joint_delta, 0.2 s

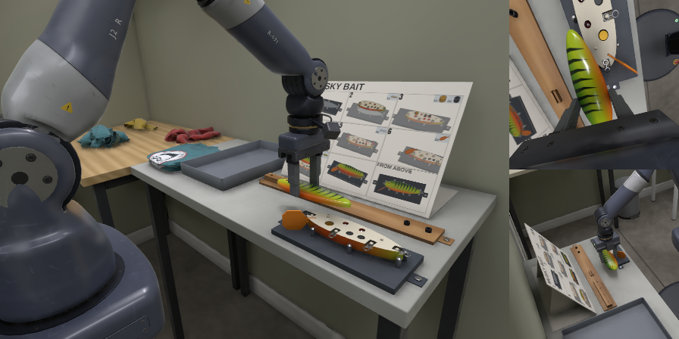R joints 7 41 88 1 51 83, 518 -51 74, 0 1 -100, -100 1 0, 55. Torso joints 524. Base. Camera 40 -438 332, 62 71 -33, 74 -67 -6

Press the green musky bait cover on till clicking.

R565502489497509438490
